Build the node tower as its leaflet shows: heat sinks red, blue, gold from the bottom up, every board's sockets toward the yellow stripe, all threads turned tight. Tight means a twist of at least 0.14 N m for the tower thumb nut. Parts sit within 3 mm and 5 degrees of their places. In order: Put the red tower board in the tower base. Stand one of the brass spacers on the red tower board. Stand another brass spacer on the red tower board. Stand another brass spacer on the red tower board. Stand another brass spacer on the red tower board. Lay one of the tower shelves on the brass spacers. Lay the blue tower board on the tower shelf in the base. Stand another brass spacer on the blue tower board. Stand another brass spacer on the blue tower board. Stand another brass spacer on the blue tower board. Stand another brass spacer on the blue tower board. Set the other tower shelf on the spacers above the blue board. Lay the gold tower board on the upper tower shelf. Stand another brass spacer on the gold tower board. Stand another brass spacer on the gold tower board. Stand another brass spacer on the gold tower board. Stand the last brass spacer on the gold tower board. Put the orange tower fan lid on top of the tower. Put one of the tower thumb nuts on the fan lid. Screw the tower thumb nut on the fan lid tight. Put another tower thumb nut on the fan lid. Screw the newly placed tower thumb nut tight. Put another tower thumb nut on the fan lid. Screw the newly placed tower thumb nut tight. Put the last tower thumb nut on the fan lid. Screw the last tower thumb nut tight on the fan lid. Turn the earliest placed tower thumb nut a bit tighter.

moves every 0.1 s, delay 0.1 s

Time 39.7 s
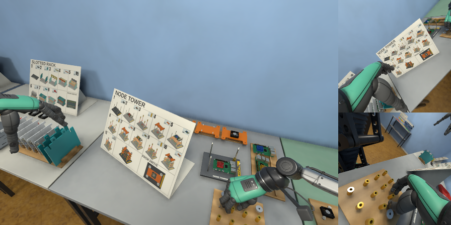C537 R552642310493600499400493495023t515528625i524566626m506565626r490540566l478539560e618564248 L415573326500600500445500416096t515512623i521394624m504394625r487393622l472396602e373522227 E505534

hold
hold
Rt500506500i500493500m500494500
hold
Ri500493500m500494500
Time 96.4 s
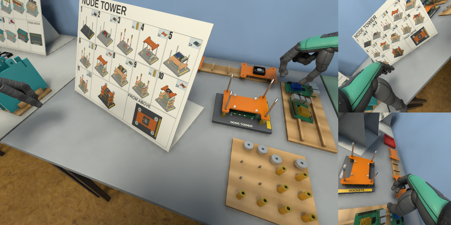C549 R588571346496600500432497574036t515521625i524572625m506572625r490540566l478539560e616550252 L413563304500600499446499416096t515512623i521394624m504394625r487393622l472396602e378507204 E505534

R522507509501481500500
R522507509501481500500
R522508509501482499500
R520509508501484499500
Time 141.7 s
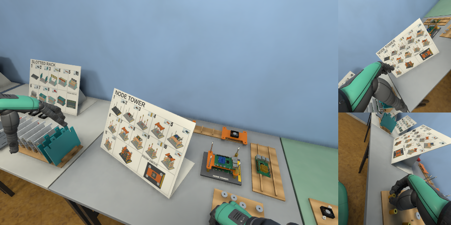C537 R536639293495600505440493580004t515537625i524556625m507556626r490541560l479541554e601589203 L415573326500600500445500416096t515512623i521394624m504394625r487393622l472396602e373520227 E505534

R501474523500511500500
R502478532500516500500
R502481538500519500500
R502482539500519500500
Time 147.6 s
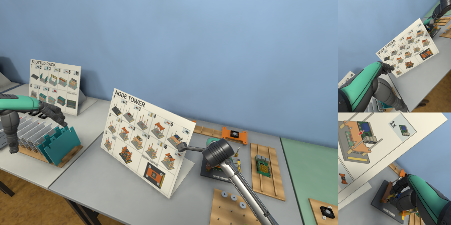C537 R538627348509599508526490596004t515538624i523556625m506556625r490542559l478541554e570603249 L415573326500600500445500416096t515512623i521394624m504394625r487393622l472396602e374520227 E505534

R501511500
R500505500
Rm500496498
Rt500505499
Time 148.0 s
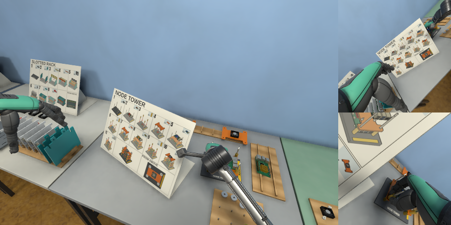C537 R538634348509599508526489596004t515538624i523556625m506556625r490542559l478541554e570604247 L415573326500600500445500416096t515512623i521394624m504394625r487393622l472396602e374520227 E505534

hold
Rt500504499i500498500m500498499
Rt500501500i500499500m500499500
Rt500499500i500501500m500501500
Ri500502500m500501500
Rt500498500i500503500m500502500
Rt500498500i500503500m500503500
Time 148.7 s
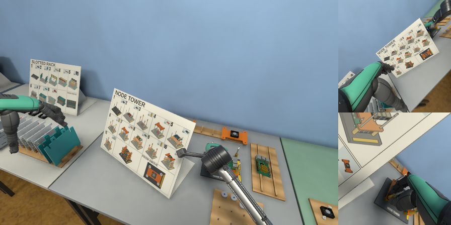C537 R538634348509599508526489596006t515536625i524558625m506557626r490542559l478541554e570604247 L415573326500600500445500416096t515512623i521394624m504394625r487393622l472396602e374520227 E505534

Rt500494500i500505500m500507500r500500501l500500501
Rt500493500i500506500m500508500r500499503l500500502
Rr500499505
Rr500499505l500500502
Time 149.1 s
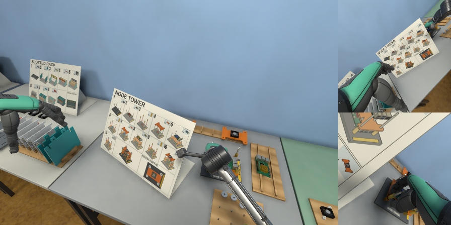C537 R538634348509599508526489596017t515531625i524563625m507563626r490541560l478540555e570604247 L415573326500600500445500416096t515512623i521394624m504394625r487393622l472396602e374520227 E505534

Rr500499503
Rr500500502l500500502
hold
hold
Rl501500501
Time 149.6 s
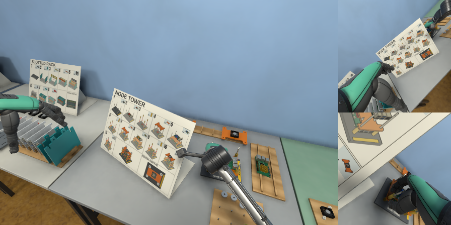C537 R538634348509599508526489596023t515528625i524565625m507566626r490540566l478540558e570604247 L415573326500600500445500416096t515512623i521394624m504394625r487393622l472396602e374520227 E505534

hold
R501499500l500499501
R500494500l500499501
R500486500
R500475500
R501468499
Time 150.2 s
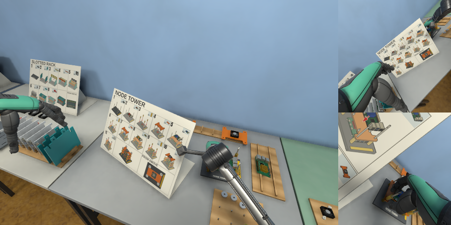C537 R538630348509599509526489596023t515528625i524565625m507566626r490540566l478539559e570603248 L415573326500600500445500416096t515512623i521394624m504394625r487393622l472396602e373520227 E505534

R502465493500501500500
R504468485500503501500e505499501
R510482470500507501500e509503485
R516497457500510502500e511507468
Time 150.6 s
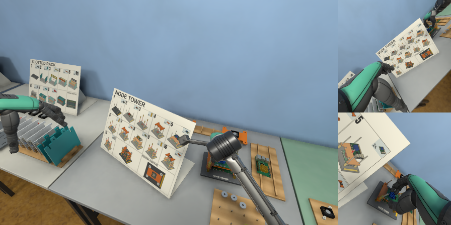C537 R540616343509599509529489595023t515528625i524565625m507566626r490540566l478539559e571602249 L415573326500600500445500416096t515512623i521394624m504394625r487393622l472396602e374520227 E505534

R518508451500511502500e512507458
R518514450499511502500
R517519451499511501500
R517522453499511501500
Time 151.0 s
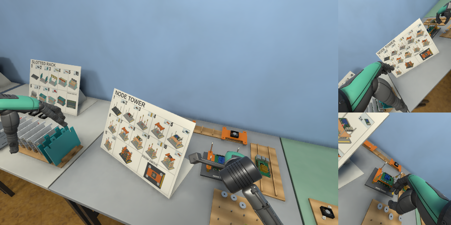C537 R547620323506600508544490589023t515528625i524565625m507566626r490540566l478539559e576605233 L415573326500600500445500416096t515512623i521394624m504394625r487393622l472396602e373520228 E505534

R517523453499511502500
R517522454499511502500e513490451
R515521458500510501500e512487457
R512520466500508500500
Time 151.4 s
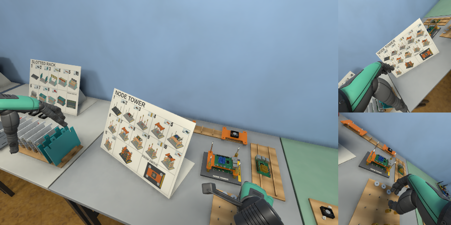C537 R554629303505600506558492581023t515528625i524565625m507566626r490540566l478539559e581603212 L415573326500600500445500416096t515512623i521394624m504394625r487393622l472396602e374520227 E505534

R507518480
R503514492499502500500
R501508499
R500503500
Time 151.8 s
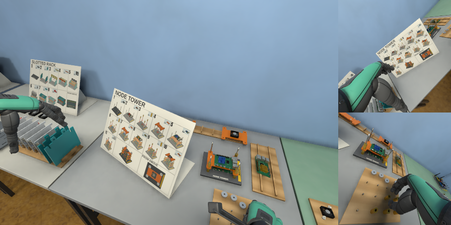C537 R557636296505600505563493577023t515528625i524565625m507566626r490540566l478539559e584599201 L415573326500600500445500416096t515512623i521394624m504394625r487393622l472396602e373520227 E505534

hold
hold
R500503501500499501500
R501506502
R501510502501500502500
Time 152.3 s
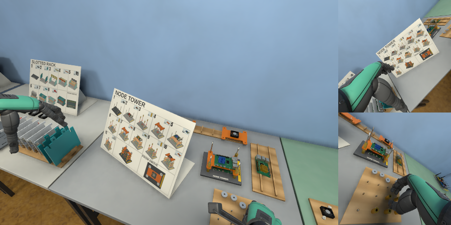C537 R557637296504600505562494578023t515528625i524565625m507566626r490540566l478539559e584599201 L415573326500600500445500416096t515512623i521394624m504394625r487393622l472396602e374520227 E505534

R501513501
R501512500
R500508500
hold
